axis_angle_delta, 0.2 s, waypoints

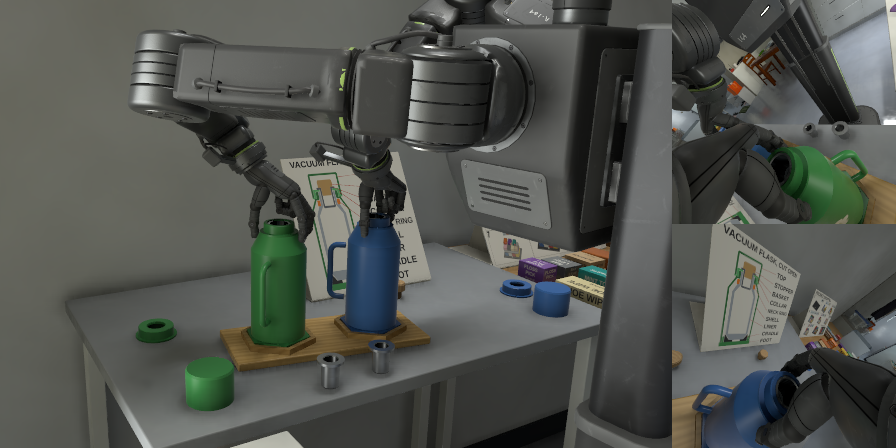R 414 -29 203, 0 0 -100, 38 -92 0, 64, tips 14 1 104, 20 78 105, 5 78 105, -8 34 53, -18 33 48. L 467 134 203, 0 0 -100, 72 69 0, 64, tips 13 -1 104, 20 -79 106, 5 -78 105, -8 -34 53, -18 -33 48. Base. Camera -402 738 501, 74 -62 -26, -63 -77 3

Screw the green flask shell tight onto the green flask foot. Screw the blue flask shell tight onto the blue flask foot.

right position: 0.0 0.0 0.1; rotation: -0.01 0.01 1.00 5.8; gripper: 6.6; thumb: 0.0 -0.1 0.0; index: 0.0 0.2 0.0; middle: 0.0 0.1 0.0; ring: 0.0 0.0 0.0; little: 0.0 0.0 0.0
left position: 0.1 0.0 0.1; rotation: -0.01 0.02 1.00 5.5; gripper: 6.6; thumb: 0.0 0.1 0.0; index: 0.0 -0.2 0.0; middle: 0.0 -0.2 0.0; ring: 0.0 0.0 0.0; little: 0.0 0.0 0.0
base: 0.0 0.0 0.0
